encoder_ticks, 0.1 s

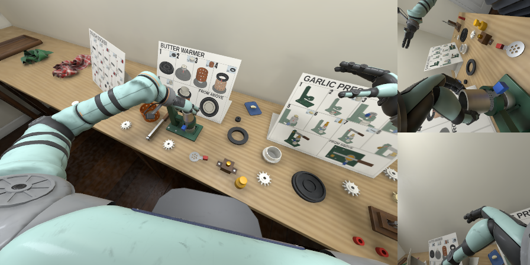R joints -6 74 19 130 104 -22 73, 410 -260 1270, 26 96 -10, 96 -25 11, 81, tips 13 -10 103, 18 89 104, 3 90 105. L joints 42 57 -39 119 89 -68 -21, 451 132 1043, 47 0 -88, 0 100 0, 40, tips 13 -12 105, 18 -66 105, 4 -64 105. Torso joints 338. Base. Camera 85 14 1456, 55 11 -83, 19 -98 -1
1975,2887,2265,3529,3232,1798,2882,81,13,-10,103,18,89,104,3,90,105,2531,2695,1609,3405,3064,1277,1808,40,13,-12,105,18,-66,105,4,-64,105,338,0,0,2048

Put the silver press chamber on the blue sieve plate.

1975,2887,2265,3529,3231,1798,2882,81,13,-10,103,18,89,104,3,90,105,2525,2696,1611,3408,3052,1282,1810,26,14,-31,101,18,-54,103,3,-58,104,338,0,0,2048
